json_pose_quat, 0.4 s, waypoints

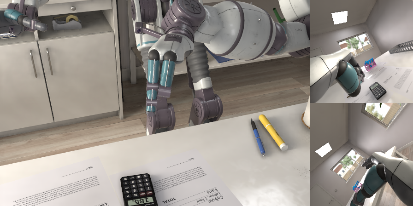R 235 -543 206, 90 42 7, 41 -90 17, 119, tips 21 -14 152, 30 130 154, 6 130 155. L 587 -295 149, 52 -37 -77, -72 29 -63, 0, tips 30 -54 100, 26 -60 154, 8 -55 93. Camera 1090 -459 520, -79 26 -56, 31 95 0
{"right": {"position": [0.235, -0.543, 0.206], "rotation": [0.097, -0.652, -0.203, -0.724], "gripper": 0.119, "thumb": [0.021, -0.014, 0.152], "index": [0.030, 0.130, 0.154], "middle": [0.006, 0.130, 0.155]}, "left": {"position": [0.587, -0.295, 0.149], "rotation": [0.128, -0.508, 0.793, -0.313], "gripper": 0.000, "thumb": [0.030, -0.054, 0.100], "index": [0.026, -0.060, 0.154], "middle": [0.008, -0.055, 0.093]}}

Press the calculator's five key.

{"left": {"position": [0.588, -0.295, 0.149], "gripper": 0.093, "thumb": [0.022, 0.011, 0.153], "index": [0.028, -0.129, 0.153], "middle": [0.006, -0.120, 0.154]}}
